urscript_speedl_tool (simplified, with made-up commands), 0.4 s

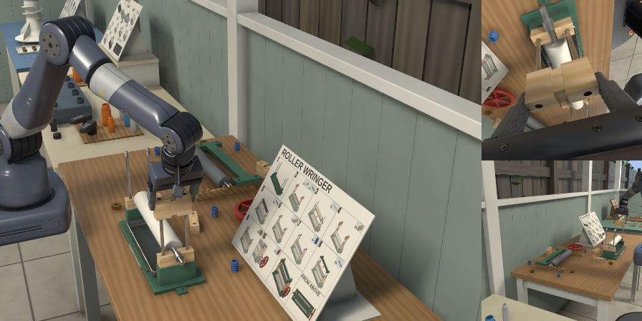R -162 669 1289, -17 90 41, -92 0 -39, 86. Base. Camera 898, 0 41 91, 100 1 0

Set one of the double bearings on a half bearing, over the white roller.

speedl(in_tool([0.060, 0.000, 0.128, 0.00, 0.00, 0.00]), a=5)
rq_move(80)
set_base([0.000, 0.000, 0.000])
